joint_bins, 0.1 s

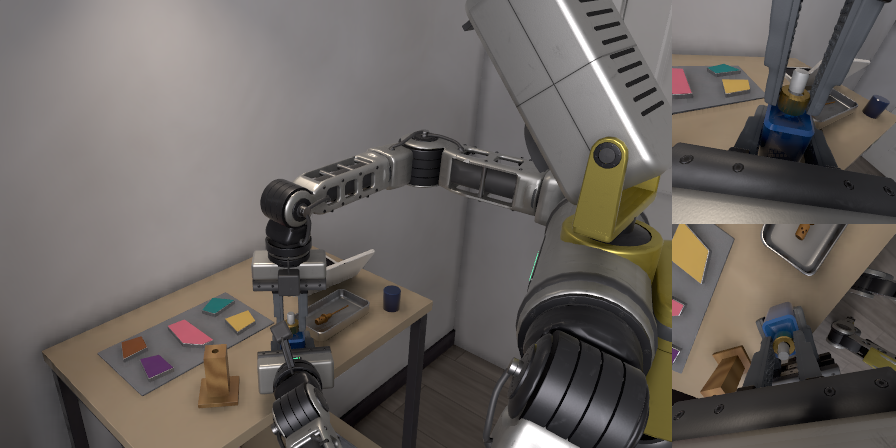R joints 93 15 -92 84 -87 89 131, 463 -16 87, 0 0 -100, -88 -47 0, 24. L joints 16 23 -38 107 61 -28 148, 470 -26 42, 53 -83 -17, -84 -54 0, 40. Torso joints 312. Base. Camera 76 648 627, 38 -82 -43, -91 -42 0

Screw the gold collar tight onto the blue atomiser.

128 128 128 128 128 128 149 78 128 128 128 128 128 128 128 70 128 128 128 128
